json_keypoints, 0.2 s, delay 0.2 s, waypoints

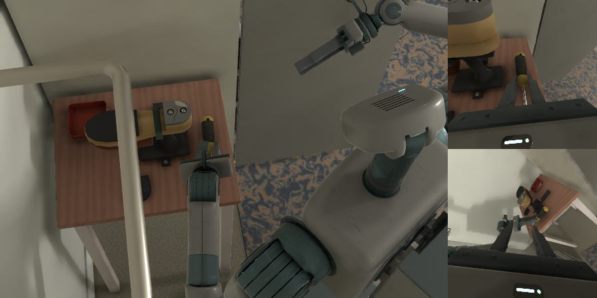R 443 -259 271, 29 87 -39, 19 -45 -87, 53. L 523 -11 42, 53 -55 -65, -61 -78 16, 29. Base. Camera -95 530 1586, 34 -33 -88, -68 -73 1
{"right": {"points": [408.7, -363.9, 318.6, 436.3, -242.6, 303.0, 450.1, -275.5, 239.9]}, "left": {"points": [459.4, 54.9, 119.7, 508.1, -30.1, 46.2, 537.9, 7.9, 38.3]}, "base": [0.0, 0.0, 0.000]}

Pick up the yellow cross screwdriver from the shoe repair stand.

{"right": {"points": [407.8, -363.3, 319.1, 436.4, -242.3, 302.9, 449.8, -275.7, 239.9]}, "left": {"points": [462.8, 53.8, 167.7, 503.1, -39.3, 102.8, 520.3, -27.6, 100.0]}, "base": [0.0, 0.0, -0.001]}
